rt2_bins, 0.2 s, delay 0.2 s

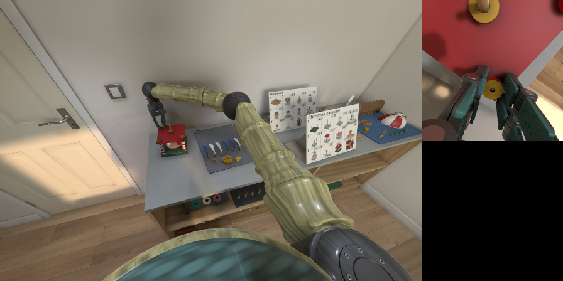R 935 16 949, 0 1 -100, -22 98 1, 24. Base. Head -21 42. Camera 128 -29 1490, 69 -26 -67, -35 -94 0

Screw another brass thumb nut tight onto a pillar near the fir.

0 128 128 128 128 128 47 254 128 128 128 128 128
